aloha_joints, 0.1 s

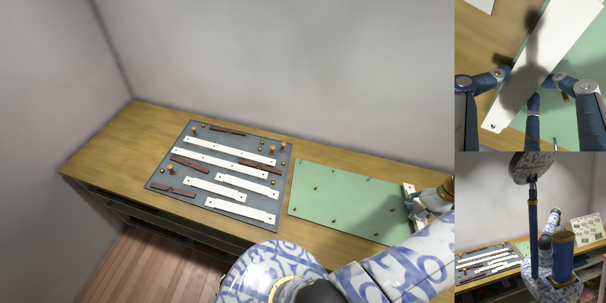R joints 48 64 14 59 -18 57 -123, 519 -422 47, 0 -7 -100, 0 100 -7, 36, tips 0 -35 147, 15 15 143, -16 15 143. Torso joints 574. Base. Camera 12 176 773, 60 21 -78, 33 -94 0
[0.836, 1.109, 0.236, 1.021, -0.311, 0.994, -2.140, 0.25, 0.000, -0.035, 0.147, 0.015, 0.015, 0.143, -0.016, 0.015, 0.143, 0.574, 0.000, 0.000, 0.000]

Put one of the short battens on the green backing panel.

[0.836, 1.117, 0.234, 1.025, -0.312, 0.982, -2.138, 0.15, 0.000, -0.015, 0.140, 0.010, 0.000, 0.138, -0.011, 0.001, 0.139, 0.574, 0.000, 0.000, 0.000]
